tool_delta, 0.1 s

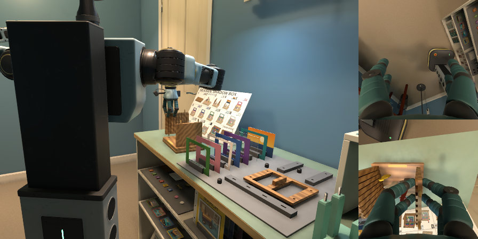R -42 232 1182, 1 100 0, -39 0 92, 8, tips 19 -11 131, 19 13 130, -19 12 131, -19 -12 131. L -662 71 1077, 0 100 0, 100 0 -8, 112, tips 19 66 131, 19 -66 131, -19 -66 131, -19 66 131. Base. Camera 1203, 0 21 98, 100 -2 0

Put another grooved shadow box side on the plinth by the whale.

R498500500500500500492t500509497i500484493m500484493r500516493 L500500500500500500500 B500500500
